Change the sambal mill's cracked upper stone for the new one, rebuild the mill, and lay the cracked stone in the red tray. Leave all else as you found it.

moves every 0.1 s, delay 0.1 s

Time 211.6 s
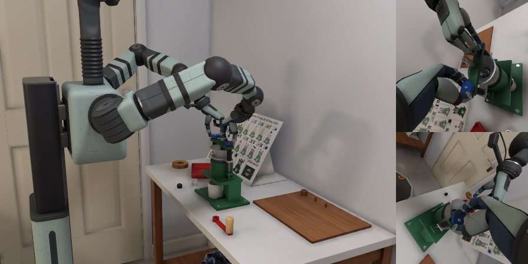C514 R527592583500600499447500585022t512521604i520555604m506557605r492534551e510525504 L515593610500600500406499533022t512479604i519444605m505444604r492466551e436519652

R500498500500556500500 L499500499500552500500r500499498
R500499500500557499500e498495495 L499500499500552500500
R500499500500557499500t502513497r500501498 L499500499500552500500
R500499500500556500500 L499500499500552500500r500499498
R500499500500556500500 L499500499500552500500
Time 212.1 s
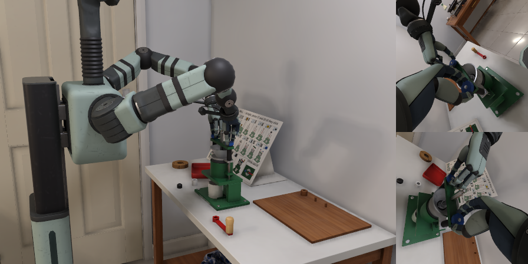C514 R527592584500600500545501589022t512522604i520556604m506558605r492534549e510523496 L515593610500600500471500596022t512478604i520444605m505444604r492465549e444521647

R500499499500550500500e487486551 L499500499501546500500
R500499499500540500500m499492497r499501500 L499499499501536500500
R500499499500520500500t501507499i500498500m499496499r500501500 Lt500493498i500504499m500503499
R499499498499495500500t499500500i500501500m501500500r500499500 L499500498501494500500t500501500i500501500m500501500
R499499498500472500500t500500499m501501500r501499500 L498500499501473500500i499500500m500499500
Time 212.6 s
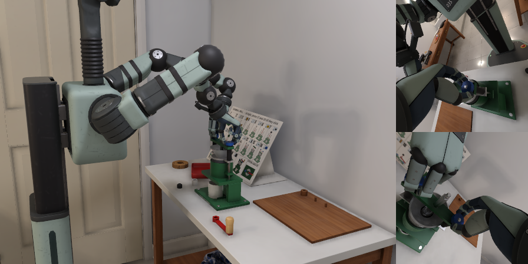C514 R527592584500600500594500535022t512522604i520556605m505558605r492535547e504517516 L515593610500600499540501592022t512478604i520443605m505444605r492465547e458522631

R499499498500455500500t500500499i500501500 L498500499500459500500i500499500
R499499498501447500500t499500500m500501500 L499500499500451500500t501500500i500499500m500499500e468505541
R499499499501444500500t499499500i500501500m500501500 L499499499500449500500t501500500i500498500m500499500
R499499499501443500500t499495500i500504500m500505500 L498499500500449500500t501504500i500495500m500495500r500500501
R499499499501443500500t500493500i500508500m499507500r499500504 L499498500499449499500t501508500i500493500m500493500r500501504
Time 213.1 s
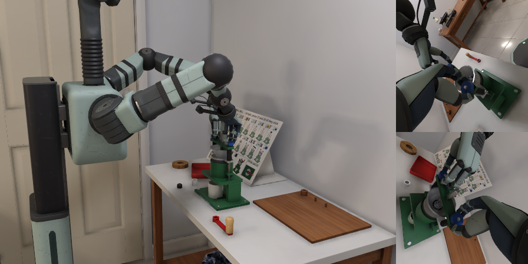C514 R528592583500600499544501590027t513520604i520559605m506560605r492534547e509522496 L515593610499600501470499595026t512481604i520441605m505442605r492465547e444522648

R499499499501443501500i500506500m499505500r499499505 L499498500499448499500t501507500m500494500r500501504
R499500500501443501500 L500499500500448500500t500503500r500501505e492496503
R499500500501444500500t500505500i500495500m500495500r500500505 L500499500500449500500t500493500i500505500m500504500r500501505
R499500499501444500500i500491500m500491500 L500500499500449499500t500493500m500506500
R499499498501444501500i500491500m500495500 L499499499500449499500t500494500i500506500m500504500
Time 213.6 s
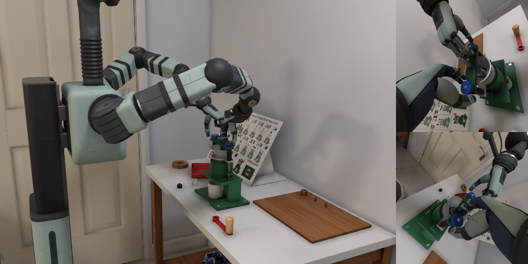C514 R528592583500600499445501584038t512515604i520564605m505565605r492533553e510524505 L515593610499600500405499532037t513486605i520436606m505436605r492466553e436521652

R498499498501444501500t500504500i500496500m500495500 L499499499500448500500t500495500i500506500m500504500
R498499498500450500500i500501500m500499500 L500498499500453500500t500496500m500504500e532487457
R499499498500461500500t500503500 L500499499501464499500t500500499i500502499m500499500
Ri499498500m500498499 Lt501494499i499502499m500501500
R498500499499506500500t500508498i499494499m500494498r500500498 L499499499500504500500t503488497i499504499m500503499r500500498
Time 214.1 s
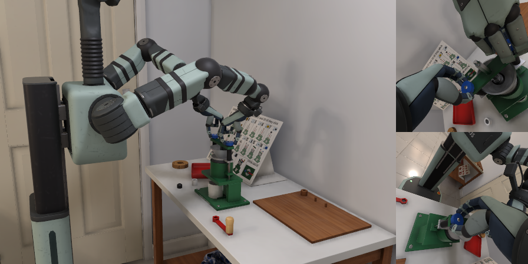C514 R528591583500600500400500508026t513520604i520559605m505559606r492534555e503527533 L515593610500600500413500451025t511480605i520443606m505443605r492467555e448512634

R498500499499529500500t501513496i499492498m500492497 L499499499500525501500t503484496i499506499m500506498
R498500500500545500500r500500497 L499500499500541501500t503486496m500504498r500500497
R498499500500553500500t501509498i500496499m500495498 L500500499500549500500t502486496i499509498m500505498
R499499500500556500500m500495499r500500498e516503439 L500500499500552500500r500500498e475524539
R499499500500556500500t501511498r500500498 L500499499500552500500r500500498
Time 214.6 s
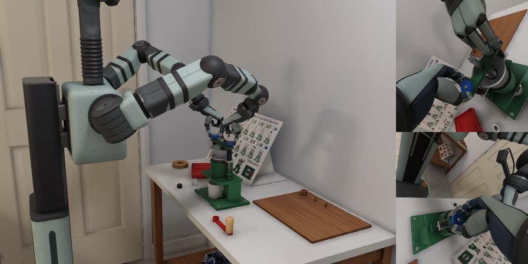C514 R527592583500600500418500557023t513521604i520555605m506557605r492534552e508524517 L515593610499600500400499496022t513478604i519443605m505444604r492466552e440516646

R499499499500556499500t501513498m499494499r500500498 L500500499500552500500m500505499r500500498
R500498499500556499500t502514497i499495499r500500498e503506464 L499500498500552500500
R500499500500556500500t503514496m499493497r500500498 L499499498500552500500t500485496r500499498
R500499500500556500500t503515496i499493499m500490497r500501498 L499500499500552500500
R500499500500556500500m500491497r500501498 L499500499500552500500
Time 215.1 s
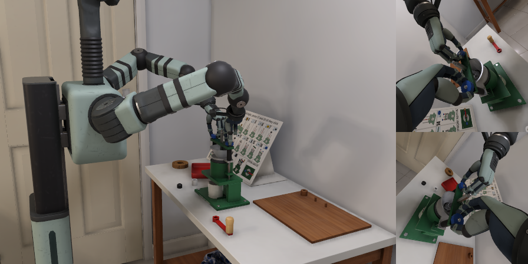C514 R527592584500600499505501600022t512522604i520555605m505557605r492534549e511526494 L515593610500600500438500578022t513479604i519444605m505444605r492466549e438523653

R500500500500556500500e493485531 L498500499500552500500r500499499
R500500499499557500500 L498500499500552500500
R499499499499550499500t501510498i499495499m500493498r500501499 L498499499501546500500
R499499499500540499500 L498499499501536500500r500499499
R499499499500526500500 L498499499501523500500
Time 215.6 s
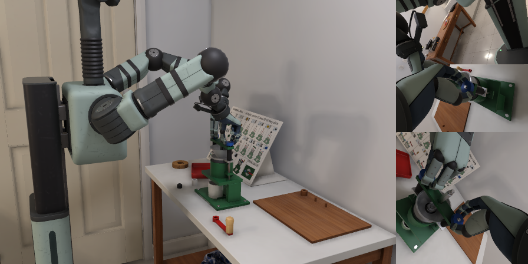C514 R527592584500600500586501551022t513522604i521555605m505557605r492535547e506517510 L515593610500600500525500597021t513478604i520443606m505444605r492465548e455522635

R499500499500512500500
Rt501509498m499494498
Ri499496499 L499499499500500500500
hold
Rt502510498
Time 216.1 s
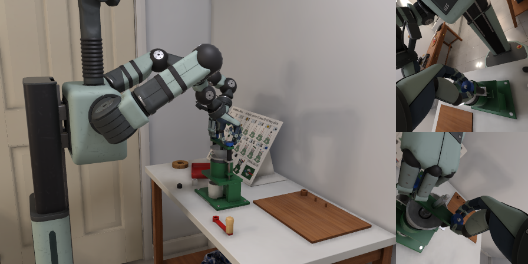C514 R528592584500600500596500529022t513521605i521555606m505557606r492536547e503516518 L515593610500600500544500590021t513478604i520443606m505444605r492464547e458523629

R499499498500494500500t501505499i499498499m500497499 L498499499500494500500t500493498i500504499m500502499
R499499499500483500500t499500500i500499500m501500500 L498499499500484500500t500501500i500501500m500501500
R499500499500469500500t499499500i501500500m500501500 L499499499500471500500i500499500m500499500
R498500499500455501500i500501500 L499500499500459500500t501500500
R498499499501447501500t499499500m500501500 L499500499500451500500t501500500i500498500m500499500e468506542
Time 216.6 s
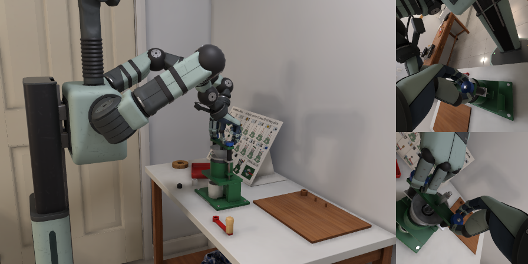C514 R528592584500600500586500551025t513519605i521556606m505558606r492536547e505517510 L515593610500600500523500597024t511480604i520443606m505443605r492464547e454522635

R499499499501444500500t500499500i500501500m500501500 L498499499500449500500t501500500m500498500
R499499499501443500500t500495500i500504500m500505500 L498499500500449500500t501504500i499495500m500495500
R499498499501443500500t500493500i500509500m500508500r500499504 L499499500500449499500t501507500i500493500m500493500r500501504
R500499499501443500500t500495500m500506500 L500499500500448499500m500494500
R500500499501444500500i499504500r500500505 L500499500500448499500t500503500r500501504e492497504
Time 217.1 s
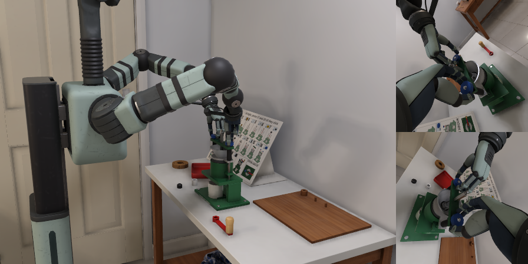C514 R527592584500600499504501600034t512516605i521562606m505563606r492536548e510524495 L515593610499600500437499578034t512484604i519437606m505438605r492464548e438524653

R500500499501444500500t500507500i499493500m500494500r500499506 L499499500499448500500t500494500i500506499m500505500r500501506
R499500499501443501500i499494500 L499499500499448500500i500506499
R498499499501444501500i500494500m500494500 L500499499500448499500i500505500r500501503
R498499499500444500500t500505499i500495499m500494499 L500499499501449499500t500496500i500504500m500505500
R498499498500450500500t500504499m500497499 L500498499501454499500t500496500i500504500m500504500e532487458
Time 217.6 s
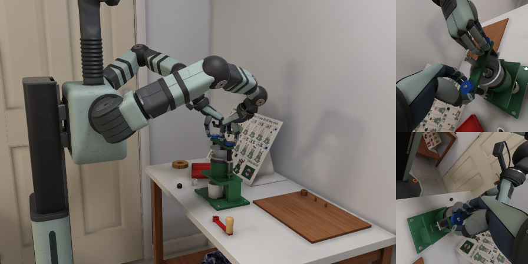C514 R528592584500600500417500555028t512520605i520560606m505560606r492534555e508524517 L515593610499600499400499494028t513481604i520440605m505440605r492466556e440517647

R498499498500461500500t501509498i500494499m500496498r500500498 L499498499500464500500i500504500
Rt500514496i499493498m500494497 Li500501500m500501500
R498499499500506500500t500515496r500500497 L499500499500506500500t502491498i499503499m500503499r500500498
R498499499500529500500i499493498m500494498 L499500499500529500500t503486496i499505498m500505497
R498499500499546500500r500500498 L499500499500546500500t503486496r500500497
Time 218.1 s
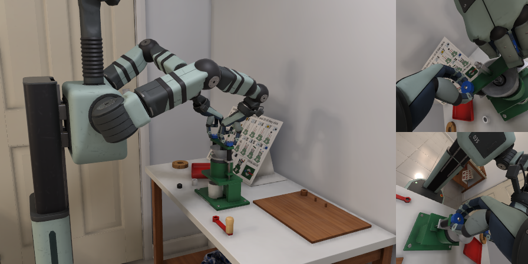C514 R528592583500600500400500509022t513522604i520556605m505557605r492534553e503526532 L515593610500600500412500452023t511480605i520443605m505444605r492466555e448513636

R498499501499554500500i499494499r500500498 L499500499500554500500t502485496i500508498m500507498
R498498500500557500500r500500498e517505438 L500499499500557500500r500500498e476524535
R499498500500557500500 L500499498500558500500r500500498
R499498500500557500500t501515496r500500498 L500500498500558500500r500500498
R499498500500557499500 L499499498500557499500
